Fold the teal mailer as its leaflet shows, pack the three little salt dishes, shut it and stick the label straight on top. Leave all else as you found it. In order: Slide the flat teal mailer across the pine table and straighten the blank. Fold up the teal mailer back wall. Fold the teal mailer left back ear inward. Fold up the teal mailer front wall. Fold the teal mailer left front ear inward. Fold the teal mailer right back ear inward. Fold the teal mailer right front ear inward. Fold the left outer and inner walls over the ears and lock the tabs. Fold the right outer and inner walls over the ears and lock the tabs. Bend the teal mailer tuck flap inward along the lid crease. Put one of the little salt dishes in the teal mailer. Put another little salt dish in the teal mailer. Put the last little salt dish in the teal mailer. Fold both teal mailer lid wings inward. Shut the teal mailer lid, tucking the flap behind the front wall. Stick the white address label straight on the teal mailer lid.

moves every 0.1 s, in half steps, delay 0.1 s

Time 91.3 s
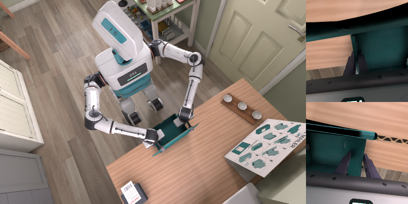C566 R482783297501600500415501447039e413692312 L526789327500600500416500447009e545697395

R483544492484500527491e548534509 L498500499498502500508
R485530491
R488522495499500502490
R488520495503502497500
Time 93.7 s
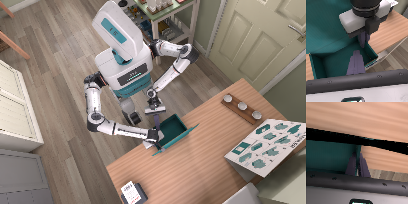C566 R478788295499600498415498447009e409696309 L482769313508566425401498488000e530681390

L452518434483506496500e460546446
L471516452
hold
R494508500
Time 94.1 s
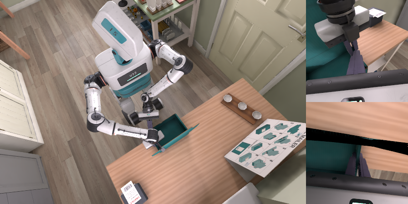C566 R478788295499600499415498447009e409696309 L473771303506558419400500492000e524688382

hold
hold
hold
L503500497
hold
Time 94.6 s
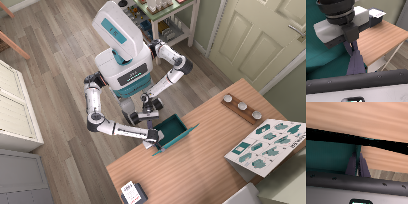C566 R478788295499600499415498447009e409696309 L474771303506558418400500493000e525688382

hold
hold
L502512501
L503522503
